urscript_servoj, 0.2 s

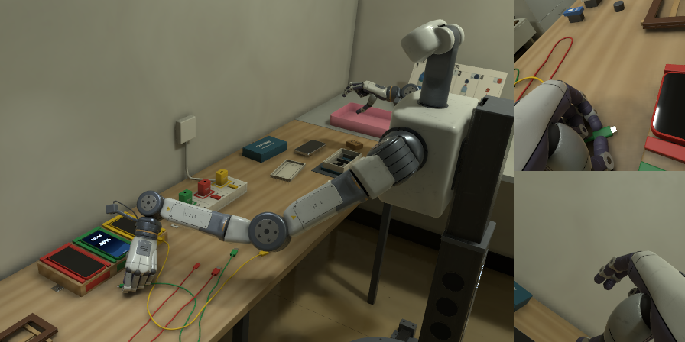R joints -21 42 53 114 90 -48 -32, 458 -521 221, 70 11 -70, 70 10 71, 69, tips 15 5 124, 23 88 126, 6 89 125, -10 40 66, -22 40 59. L joints 46 33 -15 49 -9 -98 121, 587 612 -4, 22 23 -95, 65 -76 -3, 1, tips 18 -34 106, 19 -56 108, 7 -44 71, -10 -40 63, -21 -39 57. Torso joints 656. Base. Camera -246 1421 894, 45 -78 -44, -85 -52 5
servoj([-0.3673, 0.7257, 0.9184, 1.9876, 1.5660, -0.8341, -0.5536]) # right
rq_move(72) # right
set_thumb([0.015, 0.005, 0.124]) # right
set_index([0.023, 0.088, 0.126]) # right
set_middle([0.006, 0.089, 0.125]) # right
set_ring([-0.010, 0.040, 0.066]) # right
set_little([-0.022, 0.040, 0.059]) # right
servoj([0.7972, 0.5777, -0.2624, 0.8562, -0.1518, -1.7070, 2.1075]) # left
rq_move(253) # left
set_thumb([0.018, -0.034, 0.106]) # left
set_index([0.019, -0.056, 0.108]) # left
set_middle([0.007, -0.044, 0.071]) # left
set_ring([-0.010, -0.040, 0.063]) # left
set_little([-0.021, -0.039, 0.057]) # left
set_torso([0.656])
set_base([0.000, 0.000, 0.0000])

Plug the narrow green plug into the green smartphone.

servoj([-0.3675, 0.7268, 0.9202, 1.9876, 1.5667, -0.8354, -0.5524]) # right
rq_move(73) # right
set_thumb([0.014, 0.005, 0.124]) # right
set_little([-0.021, 0.040, 0.060]) # right
servoj([0.7997, 0.6008, -0.2988, 0.8832, -0.1112, -1.7325, 2.1154]) # left
rq_move(254) # left
set_thumb([0.018, -0.038, 0.105]) # left
set_index([0.019, -0.053, 0.106]) # left
set_ring([-0.010, -0.041, 0.062]) # left
set_little([-0.021, -0.039, 0.056]) # left
set_base([0.000, 0.000, -0.0001])
